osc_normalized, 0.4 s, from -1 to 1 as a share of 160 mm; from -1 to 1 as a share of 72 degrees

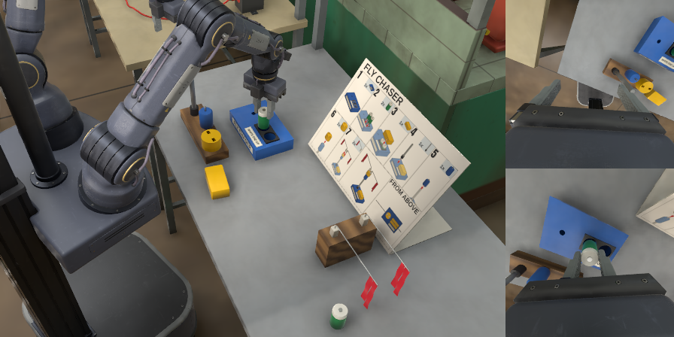R 538 -182 106, 0 0 -100, 17 -98 0, 32. L 463 122 243, 0 0 -100, 0 -100 0, 110. Base. Camera -291 -984 1109, 48 49 -73, 72 -69 1

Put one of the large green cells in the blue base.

[0.002, -0.004, -0.084, 0.000, 0.000, 0.000, 0.59, 0.000, 0.000, 0.000, 0.000, 0.000, 0.000, -1.00, 0.000, 0.000, 0.000]
